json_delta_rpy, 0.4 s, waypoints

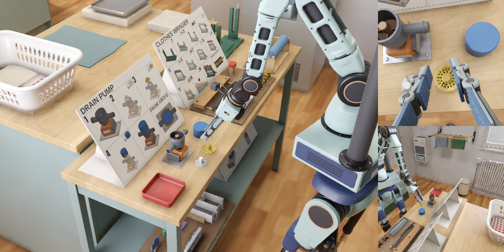R 422 197 82, 44 22 -87, 46 -89 1, 32. Camera -443 1108 1051, 58 -55 -60, -69 -73 0

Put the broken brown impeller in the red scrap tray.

{"arm": {"position": {"x": 25.0, "y": 50.5, "z": 62.6}, "rotation": {"roll": -9.5, "pitch": 16.5, "yaw": 2.4}}}
